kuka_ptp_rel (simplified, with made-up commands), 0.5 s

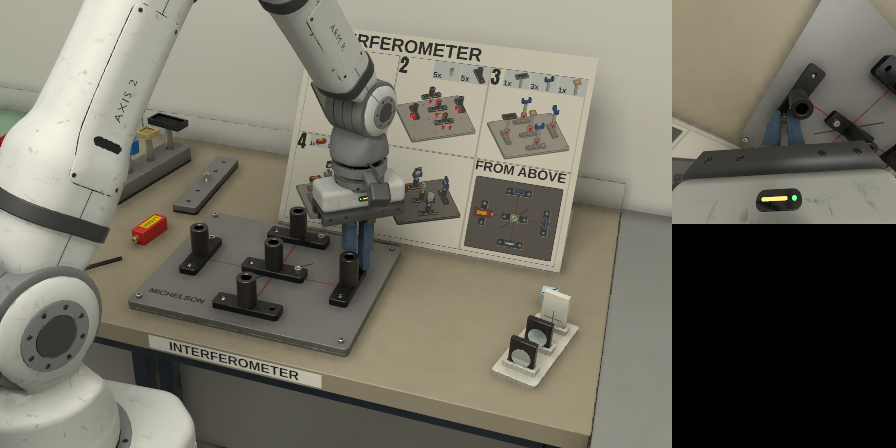R joints 26 30 115 0 35 -60, 489 -211 37, 0 0 -100, -56 83 0, 8. Torso joints 491. Base. Camera -489 -426 670, 84 21 -50, 25 -97 1

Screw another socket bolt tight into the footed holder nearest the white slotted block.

PTP_REL {A1 -0.06, A2 0.15, A3 -0.21, A4 -0.29, A5 0.23, A6 59.87}
GRIP(0.0)
